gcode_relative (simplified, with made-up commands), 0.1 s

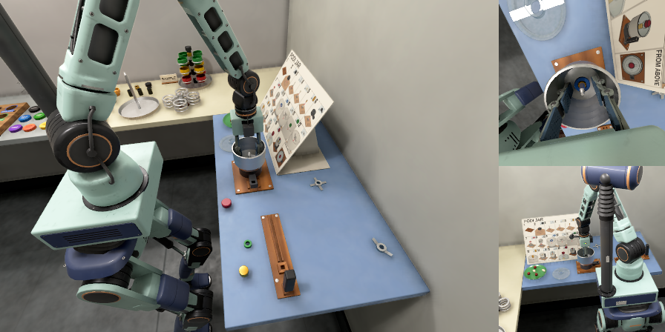R 375 195 874, 0 0 -100, 100 0 0, 46. Base. Camera 320 -415 1435, 6 71 -70, 99 -14 -5

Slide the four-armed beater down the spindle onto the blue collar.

G91 G1 X0.0 Y-0.1 Z6.4
